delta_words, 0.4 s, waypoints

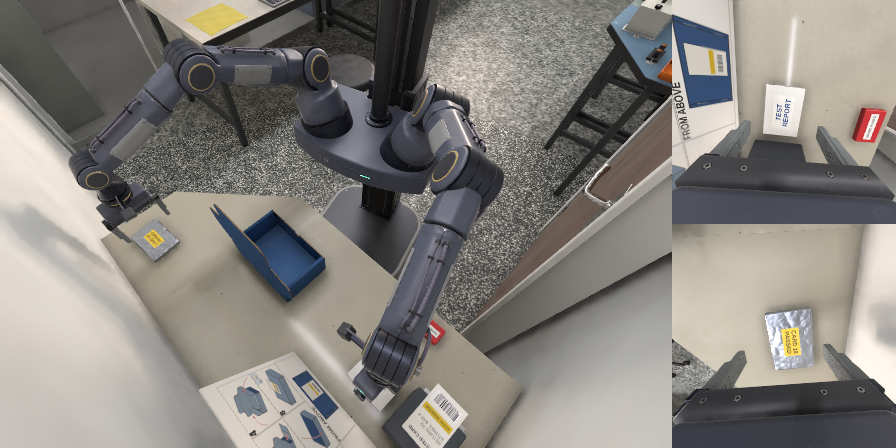R -545 747 477, 1 100 0, -68 1 -73, 110. L 67 749 93, 0 100 0, 71 0 70, 94. Base. Camera 839, -2 85 53, 100 3 0

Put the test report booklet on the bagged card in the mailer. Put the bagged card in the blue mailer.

R left 17 down 43 near 3 ccw 3 tipleft 1 L left 2 down 43 away 1 cw 2 B500500500
